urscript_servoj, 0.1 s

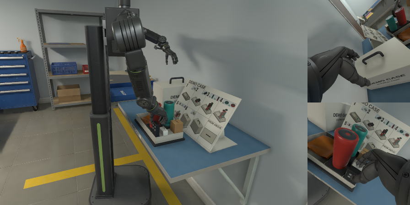R joints 46 88 -122 121 -71 -17 142, 213 -284 925, -10 26 -96, 92 40 1, 33, tips 13 17 105, 18 62 106, 3 62 105, -11 62 102, -23 63 92. L joints 61 97 -84 118 130 -36 -67, 384 326 1121, 11 -17 -98, -53 83 -20, 72, tips 13 3 104, 18 -81 105, 3 -81 105, -10 -82 102, -23 -82 89. Torso joints 919. Base. Camera 104 -1140 1357, 10 93 -36, 99 -10 3
servoj([0.7971, 1.5280, -2.1234, 2.1184, -1.2327, -0.3037, 2.4850]) # right
rq_move(152) # right
set_thumb([0.013, 0.017, 0.105]) # right
set_index([0.018, 0.062, 0.106]) # right
set_middle([0.003, 0.062, 0.105]) # right
set_ring([-0.011, 0.062, 0.102]) # right
set_little([-0.023, 0.063, 0.092]) # right
servoj([1.0581, 1.6931, -1.4575, 2.0541, 2.2730, -0.6211, -1.1709]) # left
rq_move(28) # left
set_thumb([0.013, 0.003, 0.104]) # left
set_index([0.018, -0.081, 0.105]) # left
set_middle([0.003, -0.081, 0.105]) # left
set_ring([-0.010, -0.082, 0.102]) # left
set_little([-0.023, -0.082, 0.089]) # left
set_torso([0.919])
set_base([0.000, 0.000, 0.0000])

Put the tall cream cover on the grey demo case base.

servoj([0.8090, 1.5761, -2.1072, 2.1645, -1.1859, -0.2710, 2.4295]) # right
set_index([0.018, 0.062, 0.105]) # right
set_ring([-0.010, 0.062, 0.102]) # right
rq_move(27) # left
set_middle([0.004, -0.082, 0.105]) # left
set_base([0.000, 0.000, 0.0002])
